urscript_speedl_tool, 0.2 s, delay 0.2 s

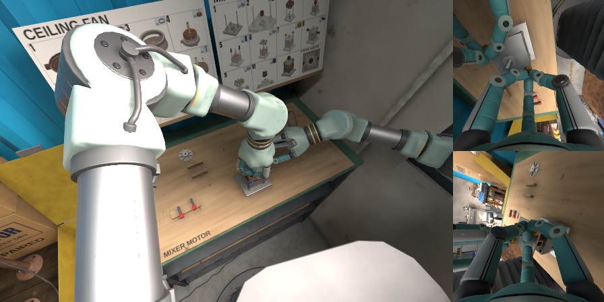R 105 548 378, -87 50 -6, 50 87 2, 0, tips 0 -8 147, 7 2 146, -7 2 146. L 74 536 304, 0 100 0, 64 0 -77, 3, tips 0 10 147, 8 -5 146, -8 -4 147. Base. Camera 683, -1 82 58, 100 1 0

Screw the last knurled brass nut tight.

speedl(in_tool([0.000, 0.000, 0.000, 0.00, 0.00, 0.00]), a=5) # right
rq_move(255) # right
set_thumb([0.000, -0.007, -0.002]) # right
set_index([0.000, 0.000, 0.000]) # right
set_middle([-0.001, 0.005, 0.001]) # right
speedl(in_tool([-0.003, 0.001, 0.040, -0.01, -0.02, -0.21]), a=5) # left
rq_move(250) # left
set_thumb([0.000, 0.000, 0.000]) # left
set_index([0.000, 0.000, 0.000]) # left
set_middle([0.000, 0.000, 0.000]) # left
set_base([0.000, 0.000, 0.00])
